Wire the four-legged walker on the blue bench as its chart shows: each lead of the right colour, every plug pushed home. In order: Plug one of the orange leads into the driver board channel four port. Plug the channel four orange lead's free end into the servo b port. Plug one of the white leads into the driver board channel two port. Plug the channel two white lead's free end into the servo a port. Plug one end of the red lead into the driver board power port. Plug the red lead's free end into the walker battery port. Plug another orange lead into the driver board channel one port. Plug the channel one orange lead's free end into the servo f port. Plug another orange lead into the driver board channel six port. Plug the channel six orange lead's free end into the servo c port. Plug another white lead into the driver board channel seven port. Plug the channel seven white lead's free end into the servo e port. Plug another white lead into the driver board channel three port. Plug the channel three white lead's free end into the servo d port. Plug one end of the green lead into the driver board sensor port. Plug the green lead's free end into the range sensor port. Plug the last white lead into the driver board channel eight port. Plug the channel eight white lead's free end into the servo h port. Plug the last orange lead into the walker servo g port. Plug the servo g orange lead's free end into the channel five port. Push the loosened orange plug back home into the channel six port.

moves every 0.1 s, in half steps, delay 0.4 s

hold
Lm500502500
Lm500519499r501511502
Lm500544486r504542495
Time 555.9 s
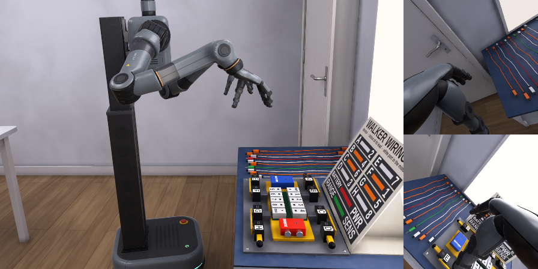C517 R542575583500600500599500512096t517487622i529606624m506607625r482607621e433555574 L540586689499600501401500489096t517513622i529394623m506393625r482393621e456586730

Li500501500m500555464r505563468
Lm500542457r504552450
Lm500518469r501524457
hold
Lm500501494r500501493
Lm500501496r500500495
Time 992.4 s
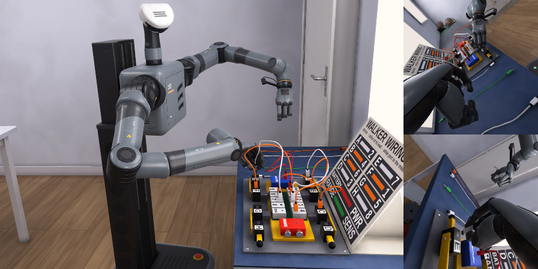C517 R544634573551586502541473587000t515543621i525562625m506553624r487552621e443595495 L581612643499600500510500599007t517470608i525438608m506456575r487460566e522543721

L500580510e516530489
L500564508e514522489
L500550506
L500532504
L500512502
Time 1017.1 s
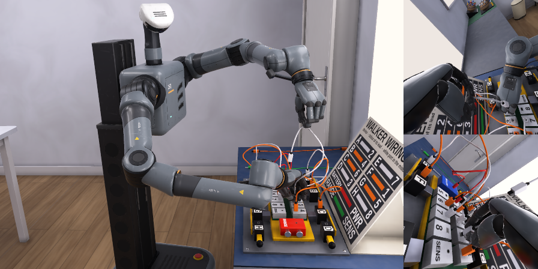C517 R567637517540590516547465581000t514542622i525561626m506551623r487550621e454598498 L577581522500600500470499595000t518461608i524450609m506455563r486457556e538534629

R500506500
R500510500500504502500
R498514498500508502500
R498518498
R500518498
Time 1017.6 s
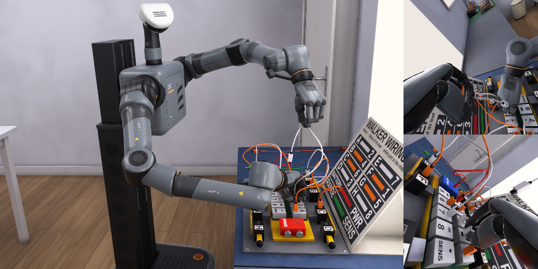C517 R567638517540590516547465581000t514542622i525561626m506551623r487550621e454599498 L577581522500600500470500595000t518461608i524450609m506455563r486457556e538534629

R500520498498498502500
R500520498498494502500
R500520498500490502500
R502522496500490502500
R500522498498496502500
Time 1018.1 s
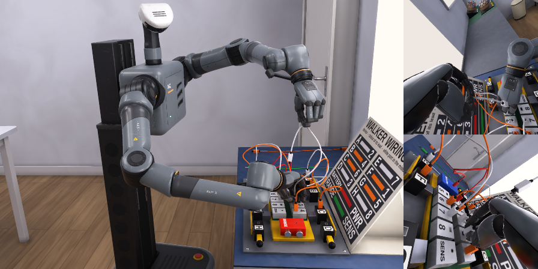C517 R567638517541590515550465579000t514543622i525561626m506552623r487550621e453599498 L576581523500600500470500595000t518461608i524450609m506455563r486457556e538534629

R500516498498502500500
R500518498498506502500
R500520496498506502500
R500522496500504502500
R500522496
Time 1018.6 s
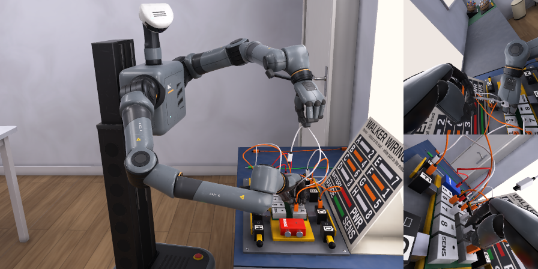C517 R567640517540590517545465582000t514543622i525562626m506552623r487550621e455599499 L577581522500600500470500595000t518461608i524450609m506455563r486457556e538534629

hold
hold
R502502498t506521489i498478491m500494497r500501500
R500502496t505505497i499490496m500503500r499509500
R500504496t503487501i500503498m500509500r499516500
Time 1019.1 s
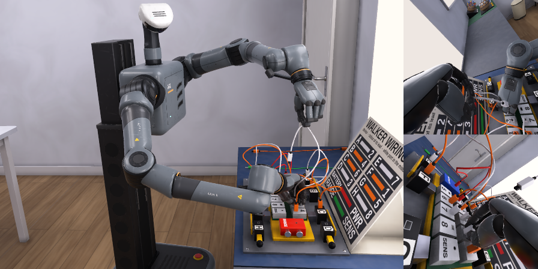C517 R567640517541590516548464580000t514544621i525562626m506553623r487550621e454600499 L576581523500600500470500595000t518461608i524450609m506455563r486457556e538534629

Rt503480502i501507499m500516501r498519501
Rt503477503i501507499m500516501r499512500
R498504498t502477503i501506500m500510501
R492490498t501481502i500502500m500503500r500502499
R480472497t501480502
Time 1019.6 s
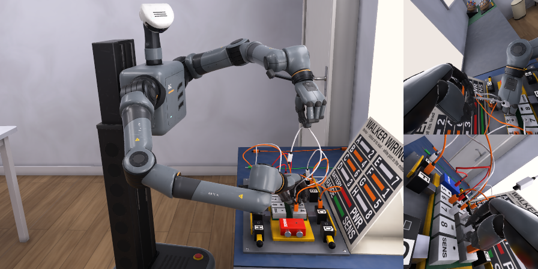C517 R567640516540590516548465580004t515541620i525565625m506558623r486561621e454599498 L577581522500600500470499595000t518461608i524450609m506455563r486457556e538534629

R470454497496500500500t499486502i500499500
R460440502492498498500t499503500
R446438500484492497500t499509500m500499500
R434442496474488497500t499509500
R442436498470488497500
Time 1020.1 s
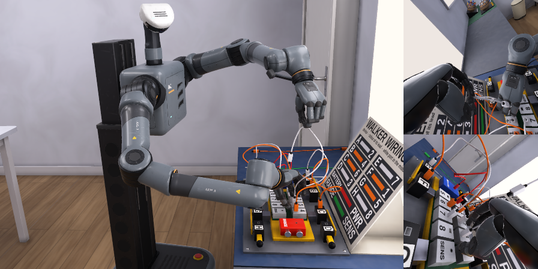C517 R564635516540591515548466580039t518515624i526571625m506570624r485570621e451597497 L577581522500600500470499595000t518461608i524450609m506455563r486457556e538534629

R456426504468486497500
R474414511468486497500
R493406518470486495500r500499500e506436488
R511412530470486495500
R524424541472488497500
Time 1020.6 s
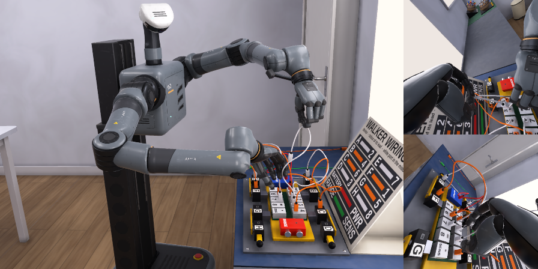C517 R549618515542591498541483590031t517523624i526570625m506570624r485571621e437582490 L577581522500600501470499596000t518461608i524450609m506455563r486457556e538534629

R530440545474490497500
R532458545478492497500
R527472537484492497500
R521482527488494496500
R511490514
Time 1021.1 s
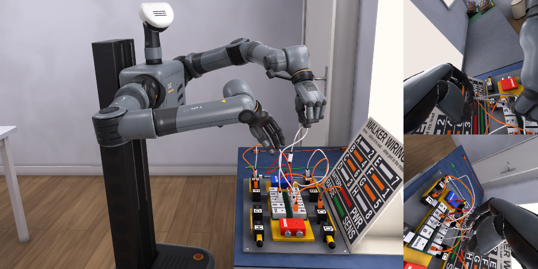C517 R551595522547586478529509595030t517523624i526570625m506570624r485570621e441564487 L577581522500600501470499595000t518461608i524450609m506455563r486457556e538534629

R502496504498498500500
hold
hold
hold
R502490500500496500500 L504490500
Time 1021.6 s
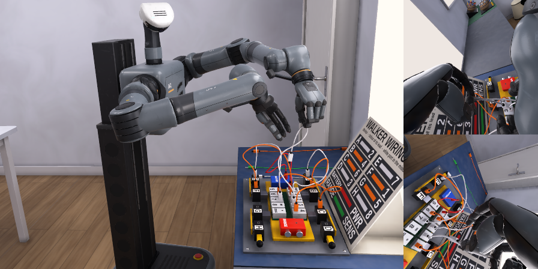C517 R557589528550581469525520595030t517523624i526570625m506570624r485570621e452562486 L577581522500600500470499595000t518461608i524450609m506455563r486457556e538534629

R506480498500492502500 L508480500
R506476496500490502500 L508476500
R508478494500490502500 L508476500
R506478494500490502500 L510476500
R506480496500490502500 L508478500
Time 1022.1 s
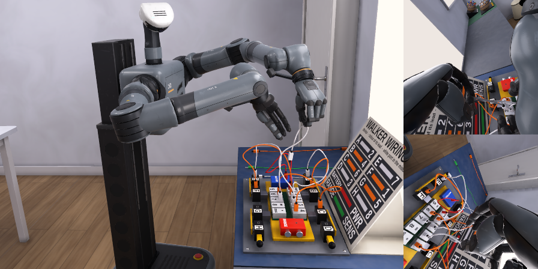C517 R557588528550581471522521595030t517523624i526570625m506570624r485570621e453562486 L577580522500600500470499596000t518461608i524450609m506455563r486457556e538534629

R504486498500494502500 L504488500
L502496500
hold
hold
hold
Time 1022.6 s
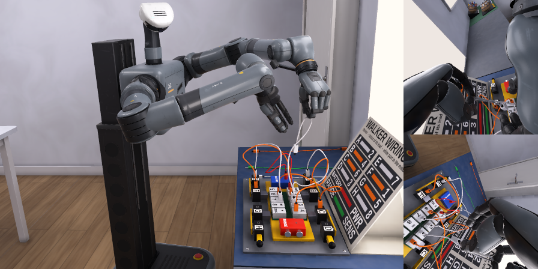C517 R559582527551583476513521597030t517523624i526570625m506570624r485570621e457562487 L580573522500600500470500596000t518461608i524450609m506455563r486457556e536533626

hold
hold
R500502500
hold
hold
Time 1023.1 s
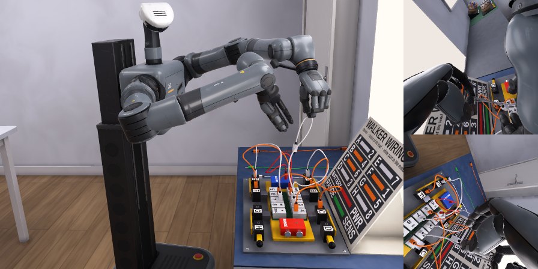C517 R559582527551583476513521597030t517523624i526570625m506570624r485570621e458562487 L580573522500600500470499596000t518461608i524450609m506455563r486457556e536533626

hold
R486498499 L490498500
R470498497502498498500 L480498499
R464498497 L474498499
R464498497502498498500 L470498499
R466500497 L470500499
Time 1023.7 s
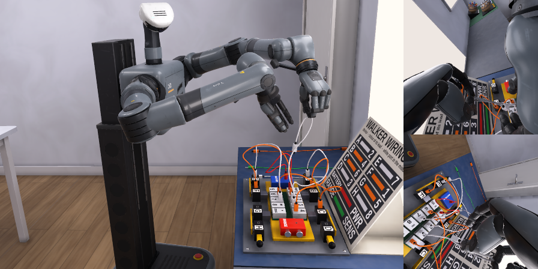C517 R559582527551583476513521597030t517523624i526570625m506570624r485570621e458562487 L580573522500600500470499596000t518461608i524450609m506455563r486457556e536533626

R468500497502498498500e458492500 L470500499
R466500497502498498500e458494502 L470500499e498486508
R466500497 L470500497e496484508
R466498497502498498500 L470498497
R470498497 L470500499500502502500
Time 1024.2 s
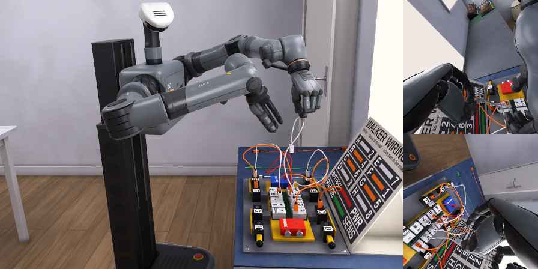C517 R550582526552582478512519597030t517523624i526570625m506570624r485570621e447559486 L573573522500600500470500595000t518461608i524450609m506455563r486457556e537531629

R484500499 L476500501
R496500498 L484500501
L492500500
hold
hold
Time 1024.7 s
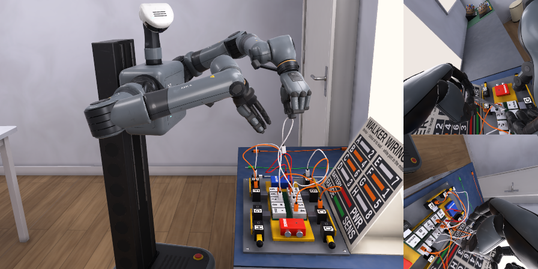C517 R542582525554581480511517598030t517523624i526570625m506570624r485570621e436559487 L565573521500600500470499596000t518461608i524450609m506455563r486457556e537527631

hold
hold
hold
hold
hold
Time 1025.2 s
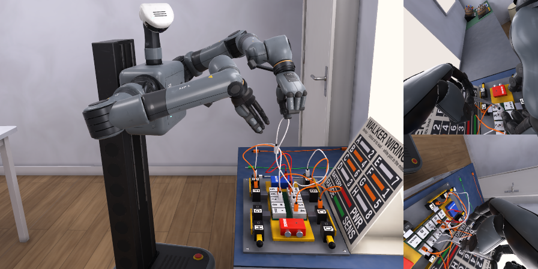C517 R540582525554582480510517598030t517523624i526570625m506570624r485570621e435559487 L562573521499600500471499596000t518461608i524450609m506455563r486457556e537527632

hold
hold
hold
hold
hold
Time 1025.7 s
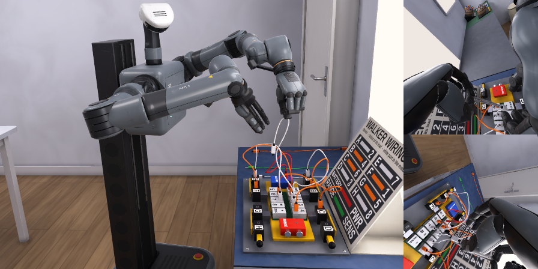C517 R540582525554582480510517598030t517523624i526570625m506570624r485570621e435559487 L562573521499600500471499596000t518461608i524450609m506455563r486457556e537527632

R510516498502500500500m500501500r500501500 L496496500
R520532495 L494492500
R526540491 L494490500
R526540491 L492490500
R524536493 L492490502
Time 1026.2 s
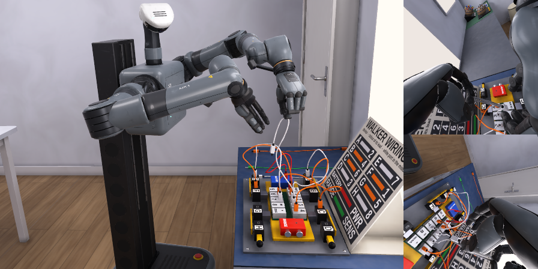C517 R540582525554582480510517598030t517523624i526570625m506570624r485570621e435559487 L562573521499600500471499596000t518461608i524450609m506455563r486457556e537527632

R520528493 L492490502
R510516496
L498498500
hold
R500500502
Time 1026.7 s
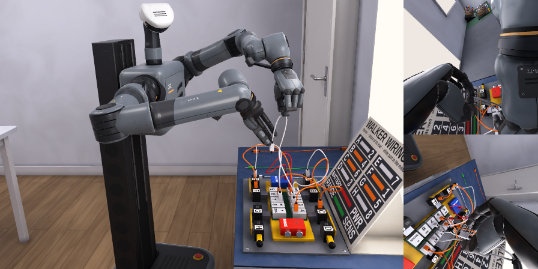C517 R547592523554582481510516598031t517523624i526570625m506571624r485571621e440563487 L560571521499600500471499596000t518461608i524450609m506455563r486457556e537525632

hold
hold
hold
R500496500500496498500t500504500i500498500m500497500r500497500
R500496500498492498500t500506500i500495500m500495500r500495500
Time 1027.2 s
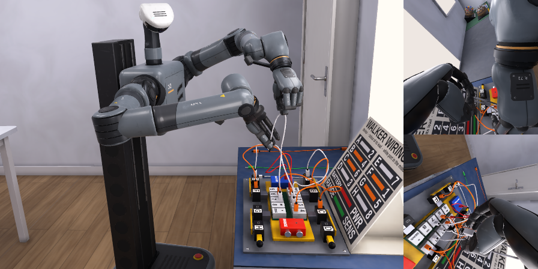C517 R548594522554582481510516598031t517523624i526570625m506571625r485571621e441564487 L560570521499600500471499596000t518461608i524450609m506455563r486457556e536525633

R500498500498494498500t500506500m500495500
Rt500506500i500495500m500495500r500495500
Rt500506500i500495500m500495500r500495500
Rt500505500i500495500m500495500r500495500
Rt500505500i500495500m500495500r500495500
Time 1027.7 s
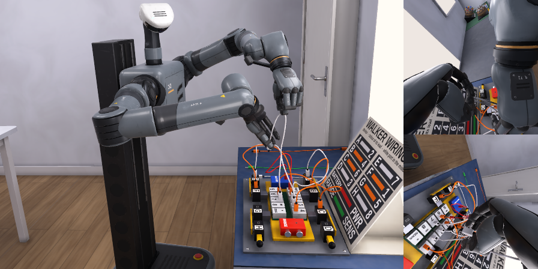C517 R548593523556581482508517598026t517526624i525568625m506568625r486568621e441564487 L560570521499600500471499596000t518461608i524450609m506455563r486457556e536525633

Rt500506500i500495500m500495500r500495500
Rt500502500i500497500m500495500r500495500
Rt500500499i500500499m500495500r500495500
Ri500500499m500494500r500495500
Rt501505499i500498500m500500499r500495500
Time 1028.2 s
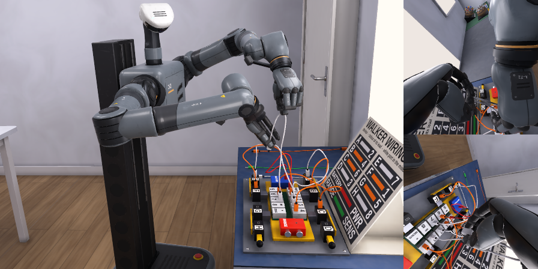C517 R548593523556581482507517598010t517534624i525561625m506561625r486561621e441564487 L560570521499600500471499596000t518461608i524450609m506455563r486457556e536525633

Rt502516496i499491498m500498498
Rt503527490i499484495m500495497
Rt504532485i498480492m500491496
Ri498479491
Rt507527487i498477490
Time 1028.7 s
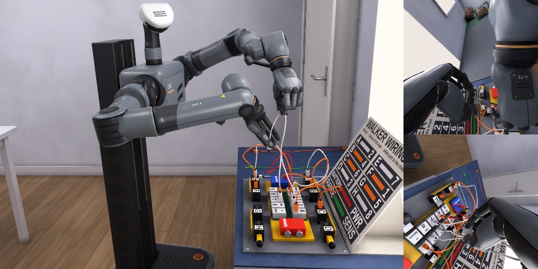C517 R548593523556581482507517598006t516534624i525560625m506554625r487553621e441564487 L560570521499600500471499596000t518461608i524450609m506455563r486457556e536525633

hold
hold
hold
hold
hold
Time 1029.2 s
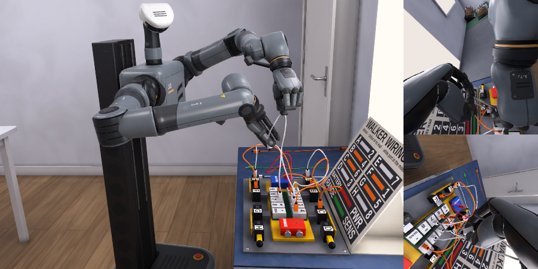C517 R548593523556581482507517598000t514541622i525561625m506553624r487551621e441564487 L560571521499600501471499596000t518461608i524450609m506455563r486457556e536525633

Rt509527487
hold
hold
hold
hold
Ri498476489
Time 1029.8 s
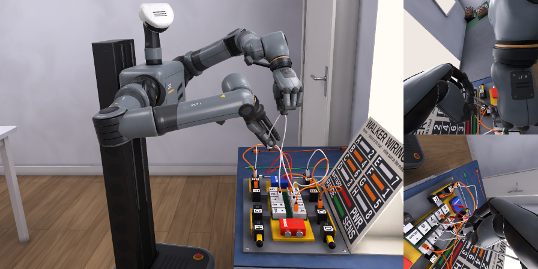C517 R548593523556581482507517598000t514541622i525560625m506553623r487551621e441564487 L560570521499600500471499596000t518461608i524450609m506455563r486457556e536525633

hold
hold
hold
hold
hold
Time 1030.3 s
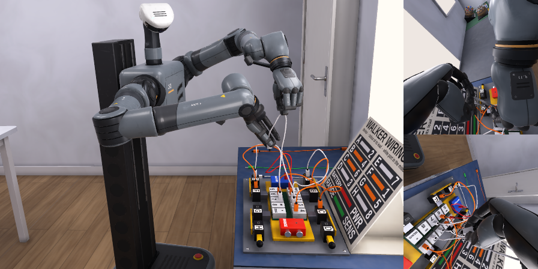C517 R548593523556581482507517598000t515541623i525561625m506552623r487551621e441564487 L560570521499600500471499596000t518461608i524450609m506455563r486457556e536525633

hold
Rt510527487m500495497
hold
hold
hold
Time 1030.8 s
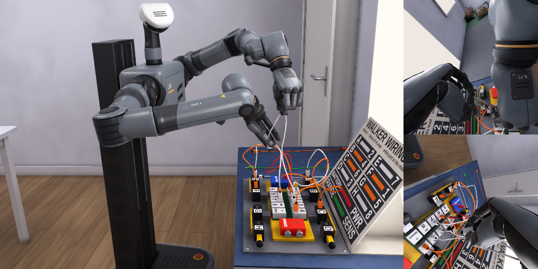C517 R548593523556581482507517598000t515541623i525560625m506552623r487551621e441564487 L560570521499600500471499596000t518461608i524450609m506455563r486457556e536525633

hold
hold
hold
hold
Ri498475488m500496498
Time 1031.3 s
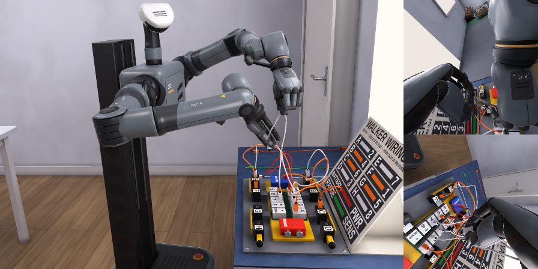C517 R548593523556581482507517598000t516541623i525561625m506552623r487551621e441564487 L560570521499600500471499596000t518461608i524450609m506455563r486457556e536525633

hold
hold
hold
hold
hold
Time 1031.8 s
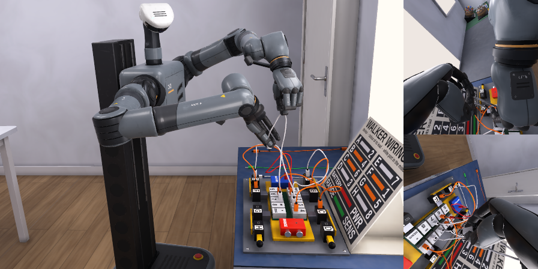C517 R548593522556581482507517598000t516540623i525561625m506551623r487551621e441564487 L560570521499600500471499596000t518461608i524450609m506455563r486457556e536525633

hold
hold
Ri498474488m500497499
hold
hold
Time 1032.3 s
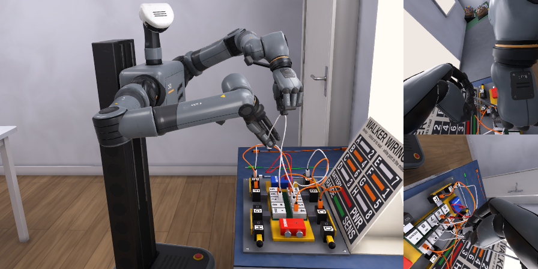C517 R548593522556581482507517598000t516540623i525561625m506551623r487551621e441564487 L560570521499600500471499596000t518461608i524450609m506455563r486457556e536525633

hold
hold
hold
hold
hold
hold
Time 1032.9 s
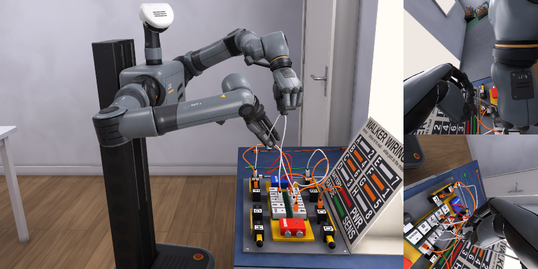C517 R548593523556581482507517598000t516540623i525561625m506551623r487551621e441564487 L560570521499600500471499596000t518461608i524450609m506455563r486457556e536525633

Li499511492
hold
hold
hold
hold
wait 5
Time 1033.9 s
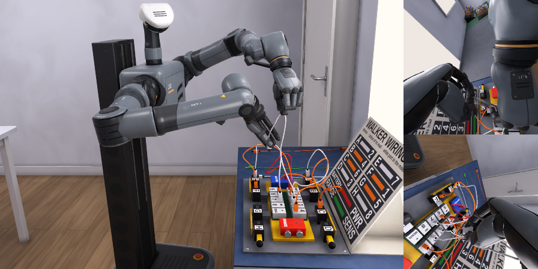C517 R548593523556581482507517598000t516540623i525561625m506551623r487551621e441564487 L560570521499600500471499596000t518461608i524450609m506455563r486457556e536525633

hold
hold
hold
hold
Rt508527488i498473487m500498499
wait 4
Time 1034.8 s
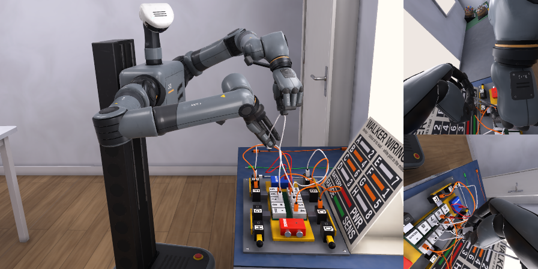C517 R548593523556581482507517598000t516540623i525561625m506551623r487551621e441564487 L560571521499600500471499596000t517461608i524450609m506455563r486457556e536525633

Lt502488493
hold
hold
hold
hold
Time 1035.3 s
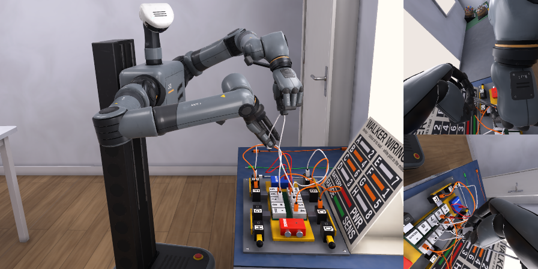C517 R548593523556581482507517598000t516540623i525560625m506551624r487551621e441564487 L560570521499600500471499596000t517461608i524450609m506455563r486457556e536525633

hold
hold
hold
hold
hold
hold
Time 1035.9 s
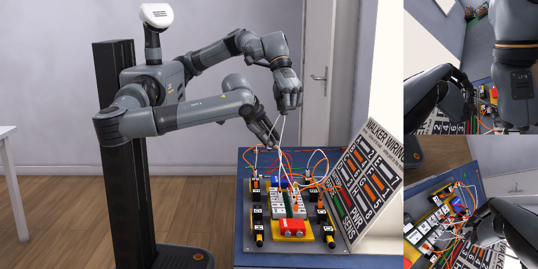C517 R548593523556581482507517598000t516540623i525560625m506551624r487551621e441564487 L560570521499600500471499596000t517461608i524450609m506455563r486457556e536525633

hold
hold
hold
hold
Rm500499499
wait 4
